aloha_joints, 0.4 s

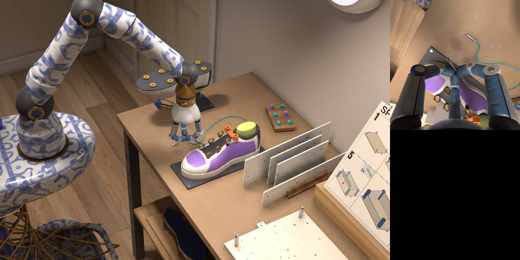R joints 10 27 -16 105 10 48 -45, 475 -171 73, 0 0 -100, 97 26 0, 0, tips 0 -9 132, 10 5 132, -3 2 133. Torso joints 467. Base. Camera -128 -1460 1313, 34 69 -65, 90 -43 2
[0.173, 0.475, -0.274, 1.840, 0.167, 0.844, -0.793, 0.00, 0.000, -0.009, 0.132, 0.010, 0.005, 0.132, -0.003, 0.002, 0.133, 0.467, 0.000, 0.000, 0.000]

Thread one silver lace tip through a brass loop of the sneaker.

[0.063, 0.429, -0.450, 1.854, 0.230, 0.904, -0.156, 0.00, 0.000, -0.001, 0.126, -0.002, -0.001, 0.123, 0.009, -0.005, 0.123, 0.467, 0.000, 0.000, 0.000]
